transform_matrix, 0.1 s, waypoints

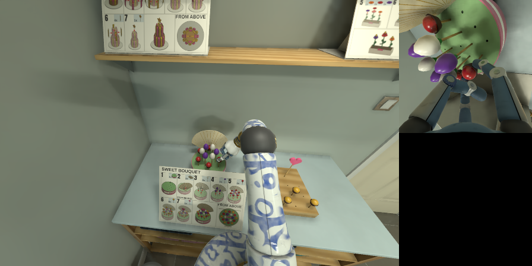R 603 111 966, 1 56 -83, -75 -54 -37, 36, tips 0 28 103, 23 11 152, -22 11 151. Base. Camera 25 162 1627, 76 10 -64, 12 -99 0
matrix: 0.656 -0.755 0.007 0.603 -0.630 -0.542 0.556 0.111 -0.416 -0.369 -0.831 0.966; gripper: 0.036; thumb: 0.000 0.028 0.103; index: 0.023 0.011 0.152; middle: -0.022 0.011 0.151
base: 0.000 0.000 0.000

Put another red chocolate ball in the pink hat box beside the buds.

matrix: 0.656 -0.755 0.008 0.603 -0.630 -0.542 0.556 0.111 -0.416 -0.369 -0.831 0.958; gripper: 0.021; thumb: 0.000 0.029 0.103; index: 0.017 0.010 0.150; middle: -0.017 0.010 0.150
